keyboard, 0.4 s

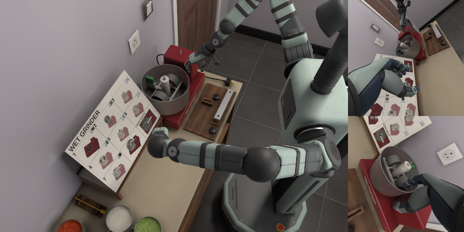R 65 1041 947, 3 100 0, -100 3 5, 46, tips 13 10 105, 20 68 106, 6 69 105, -8 34 55. L -70 939 498, -1 100 0, 9 0 -100, 45, tips 12 -11 104, 18 -68 106, 3 -68 105, -10 -69 102. Base. Camera 2085, -3 83 55, 100 4 0

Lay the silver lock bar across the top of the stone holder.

R> d63 f34 s10 k6 e19 l6 x1
